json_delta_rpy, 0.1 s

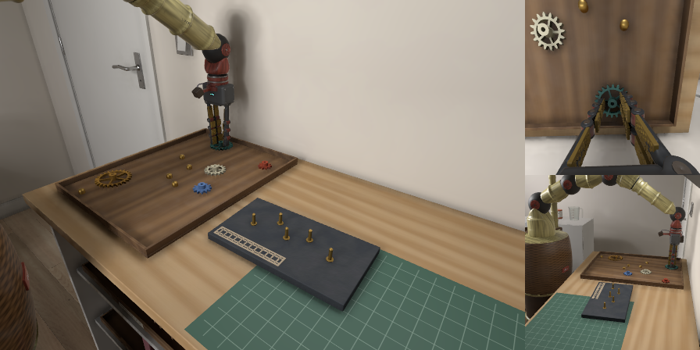R 777 252 874, -1 0 -100, -29 96 0, 32. Camera 316 -639 1277, 51 72 -48, 82 -57 0

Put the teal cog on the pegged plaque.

{"arm": {"grip": 0.00}}
